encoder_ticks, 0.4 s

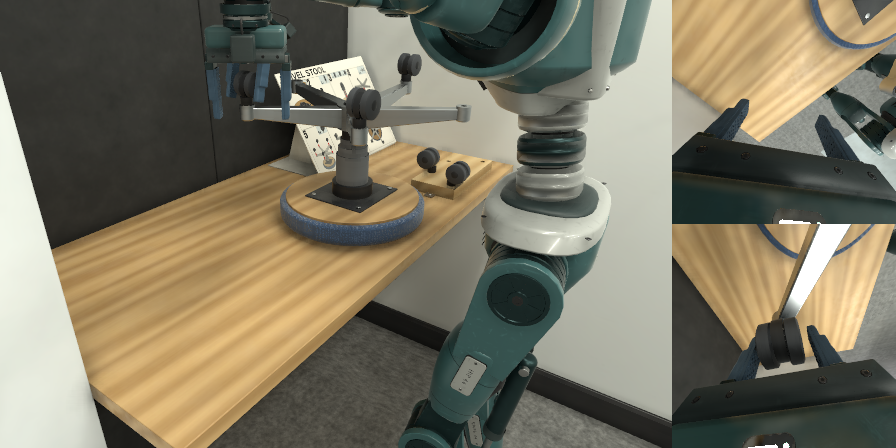R joints 86 5 -81 64 90 -83 152, 540 57 296, 1 26 -97, -100 8 1, 62. L joints 115 54 -113 119 -78 81 1, 391 219 317, 0 0 -100, -87 -49 0, 93. Torso joints 493. Base. Camera -108 818 507, 45 -77 -45, -86 -50 1
3027,2110,1123,2771,3075,1109,3775,62,3362,2667,764,3405,1160,2975,2056,93,493,0,0,2048

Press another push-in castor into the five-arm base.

3066,2131,1155,2792,3096,1059,3782,62,3362,2667,764,3406,1160,2975,2056,93,493,0,0,2048
